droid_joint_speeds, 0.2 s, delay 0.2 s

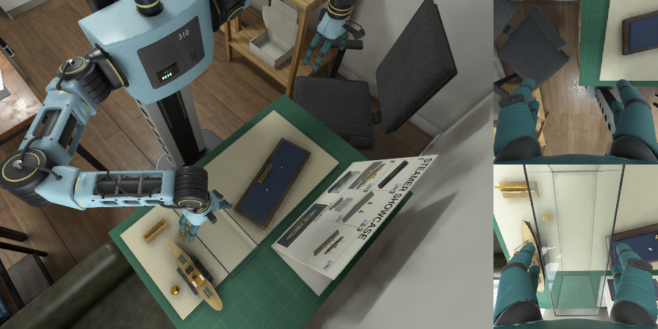R joints 100 52 -99 101 96 -88 -41, 485 -223 969, 0 0 -100, 1 100 0, 112, tips 19 -66 131, 19 66 131, -19 66 131, -19 -66 131. L joints 148 81 -126 115 106 -106 124, 378 365 1084, 0 0 -100, 0 -100 0, 112, tips 19 66 131, 19 -66 131, -19 -66 131, -19 66 131. Torso joints 682. Base. Camera 702 -278 1687, -32 30 -90, 69 72 0

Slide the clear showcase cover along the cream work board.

[-0.01, -0.01, -0.04, 0.00, -0.01, 0.05, 0.01, 0.00, 0.000, 0.000, 0.000, 0.000, 0.000, 0.000, 0.000, 0.000, 0.000, 0.000, 0.000, 0.000, 0.00, 0.00, 0.00, 0.00, 0.00, 0.00, 0.00, 0.00, 0.000, 0.000, 0.000, 0.000, 0.000, 0.000, 0.000, 0.000, 0.000, 0.000, 0.000, 0.000, 0.000, 0.000, 0.000, 0.00]
